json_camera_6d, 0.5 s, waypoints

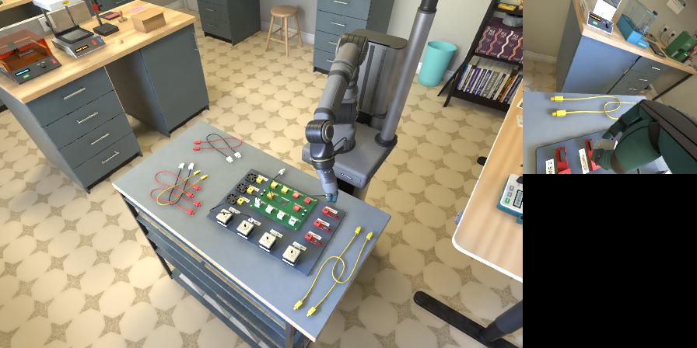R 214 71 967, 18 54 82, 7 83 -56, 6, tips 14 26 105, 13 52 105, 6 37 54. Base. Camera 1758, -5 -68 -73
{"arm": {"position": [0.214, 0.071, 0.967], "rotation": [0.981, -0.156, -0.112, 0.068, 0.827, -0.558], "gripper": 0.006, "thumb": [0.014, 0.026, 0.105], "index": [0.013, 0.052, 0.105], "middle": [0.006, 0.037, 0.054]}, "base": [0.000, 0.000, 0.000]}

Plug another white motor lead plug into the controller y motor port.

{"arm": {"position": [0.272, 0.093, 0.979], "rotation": [0.768, -0.618, -0.164, 0.550, 0.770, -0.324], "gripper": 0.000, "thumb": [0.014, 0.032, 0.103], "index": [0.013, 0.047, 0.104], "middle": [0.006, 0.037, 0.055]}, "base": [0.000, 0.000, 0.000]}
